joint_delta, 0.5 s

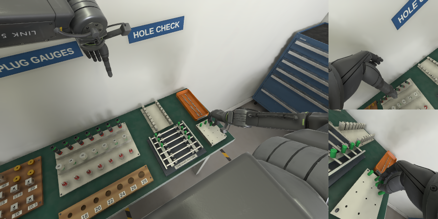R joints -38 76 -7 101 19 -13 57, 369 -462 905, 7 0 -100, 100 2 7, 5, tips 11 30 105, 18 48 105, 3 47 106, -8 34 55, -18 33 50. L joints 120 6 -110 85 -95 69 -99, 562 -65 1278, 0 0 -100, -100 0 0, 81, tips 13 10 103, 18 -89 104, 3 -90 105, -11 -90 102, -24 -88 86. Torso joints 893. Base. Head -29 52. Camera 120 -39 1556, 54 -30 -79, -48 -88 0

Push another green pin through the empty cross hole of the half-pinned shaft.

R541446484692426286536495t501507498i499494498m500499500r500500500l500500500 L500500500499501501499500 B500500500
